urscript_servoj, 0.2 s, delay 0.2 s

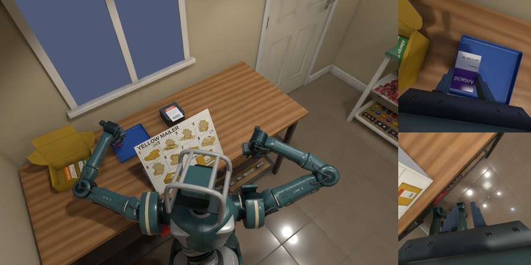R joints 151 68 -114 131 -63 95 61, 315 -259 1014, 22 0 -98, 0 -100 0, 28. L joints 99 71 -81 95 -103 97 55, 494 456 955, 29 20 -94, 55 -83 -1, 49. Torso joints 260. Base. Camera -360 -20 2095, 61 1 -79, -4 -100 -5
servoj([2.6407, 1.1897, -1.9922, 2.2951, -1.0986, 1.6589, 1.0623]) # right
rq_move(190) # right
servoj([1.7323, 1.2413, -1.4101, 1.6593, -1.7997, 1.6878, 0.9532]) # left
rq_move(142) # left
set_torso([0.260])
set_base([0.000, 0.000, 0.0000])

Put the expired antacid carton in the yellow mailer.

servoj([1.7573, 1.4341, -1.3557, 1.6539, -1.7569, 1.6977, 0.6471]) # left
rq_move(150) # left
set_base([0.000, 0.000, 0.0001])
